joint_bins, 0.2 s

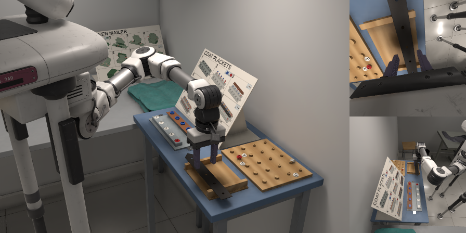R joints -19 101 85 126 77 87 2, 510 -274 71, -1 0 -100, -94 33 1, 48. Torso joints 597. Camera -254 -898 741, 63 63 -46, 70 -71 -1

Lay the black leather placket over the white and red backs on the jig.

134 126 134 126 133 126 129 111 128
